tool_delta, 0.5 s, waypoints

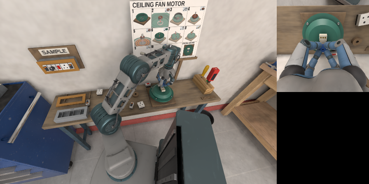R 187 555 592, -1 100 8, -82 -5 57, 15, tips 0 -17 156, 17 0 157, 0 18 157, -17 0 156. Base. Head -78 48. Camera 702, 0 74 67, 100 0 0

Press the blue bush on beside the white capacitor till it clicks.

R501499513500500500485t500515492i472501481m501472482r527501482 E500500
